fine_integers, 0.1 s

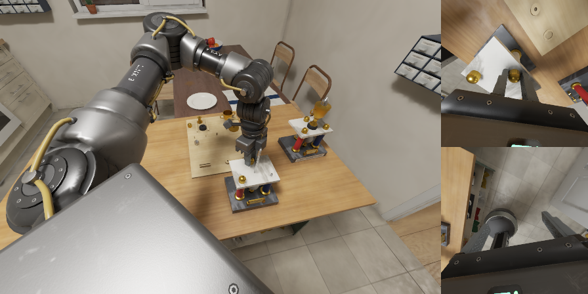R 527 -352 265, 0 0 -100, 0 -100 0, 110. L 463 212 159, 0 -12 -99, 100 -3 0, 27. Base. Head 41 48. Camera 110 51 637, 51 44 -74, 65 -76 0
52742,-35220,26498,-31408,-2,12,11000,46300,21206,15939,21946,21241,-1343,2713,0,0,0,7109,8345

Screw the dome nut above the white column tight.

52738,-35198,26483,-31412,-3,8,11000,46249,21139,15924,22511,20675,-1379,1713,-1,0,5,7106,8343
